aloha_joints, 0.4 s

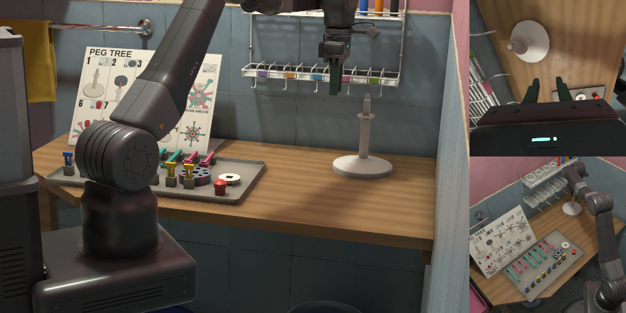R joints -24 51 40 0 89 69, 693 214 228, 0 0 -100, -71 -71 0, 34. Torso joints 421. Base. Camera -300 -1207 609, 43 85 -31, 90 -45 1
[-0.424, 0.892, 0.701, -0.001, 1.545, 1.207, 0.31, 0.421, 0.000, 0.000, 0.000]

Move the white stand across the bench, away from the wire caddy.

[-0.415, 0.914, 0.640, -0.007, 1.583, 1.092, 0.31, 0.421, 0.000, 0.000, 0.000]
